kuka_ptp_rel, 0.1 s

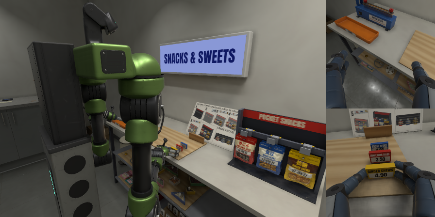R joints -42 -17 116 1 -25 102, 494 32 30, 94 0 -34, 0 -100 0, 51, tips 0 -34 145, 12 34 146, -12 34 146. L joints 75 -9 142 71 -108 64, 340 500 160, 71 41 -57, 50 -87 0, 126, tips 0 75 145, 12 -74 147, -12 -74 147. Torso joints 517. Base. Camera -209 -641 591, 65 71 -26, 74 -67 -1

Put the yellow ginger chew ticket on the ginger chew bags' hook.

R: GRIP(36.3)
